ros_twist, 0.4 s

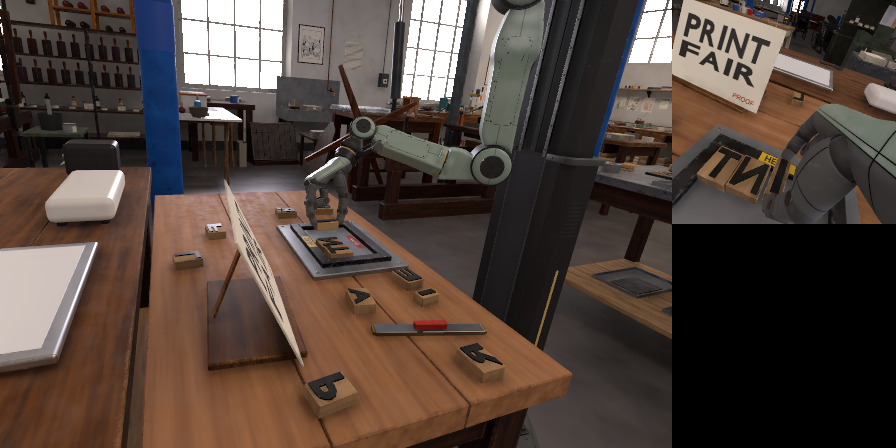R 483 -38 78, -1 36 -93, 99 13 4, 34, tips 20 20 149, 20 91 150, 8 54 75, -13 52 67. Base. Camera 737 877 403, -28 -90 -34, -96 27 8

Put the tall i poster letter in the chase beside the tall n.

twist: {linear: {x: 0.003, y: 0.005, z: -0.001}, angular: {x: 0.00, y: -0.01, z: -0.01}}
gripper: {position: 0.019}
thumb: {thumb_x: 0.000, thumb_y: 0.000, thumb_z: 0.000}
index: {index_x: 0.000, index_y: 0.000, index_z: 0.000}
middle: {middle_x: 0.000, middle_y: 0.000, middle_z: 0.000}
ring: {ring_x: 0.000, ring_y: 0.000, ring_z: 0.000}
cmd_vel: {linear: {x: 0.000, y: 0.000}, angular: {z: 0.000}}
